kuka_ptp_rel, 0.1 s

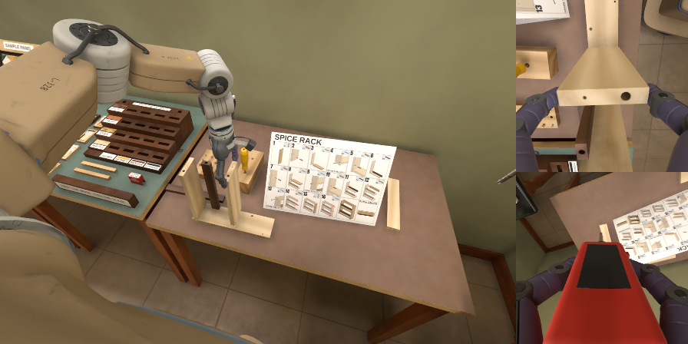R joints 141 6 -112 74 -84 39 68, 449 -146 654, 25 0 -97, 10 99 3, 34, tips 0 -26 145, 0 25 146. L joints 90 37 -115 70 -64 9 140, 460 367 282, 3 -3 -100, -96 -27 -2, 72, tips 0 46 146, 0 -43 146. Torso joints 739. Base. Camera 85 43 827, 57 35 -74, 52 -86 0

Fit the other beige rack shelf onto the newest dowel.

R: GRIP(19.4)
L: PTP_REL {A1 -0.11, A2 0.03, A3 0.02, A4 0.08, A5 0.08, A6 -0.10, A7 0.04}
L: GRIP(57.4)
